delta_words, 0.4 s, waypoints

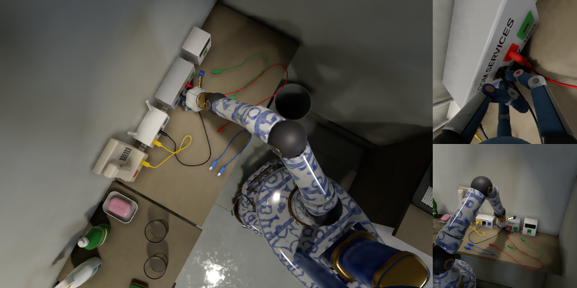R -129 1311 333, -50 81 32, 69 59 -42, 18, tips 0 29 102, 11 4 145, -11 3 146. Base. Camera 1360, -1 99 11, 100 1 0

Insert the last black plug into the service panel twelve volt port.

R left 2 away 3 ccw 4 tipright 1 close 15t500500501i484496492m517495491 B500500500
